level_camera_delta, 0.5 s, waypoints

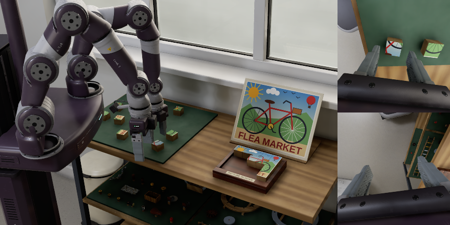R -127 834 1313, 0 100 0, 21 0 98, 94. L -106 1011 1685, -1 100 0, 72 1 69, 56. Base. Camera 1085, -3 48 88, 100 6 0

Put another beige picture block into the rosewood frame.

R500500500500500500500 L501535500500499499494 B500500500
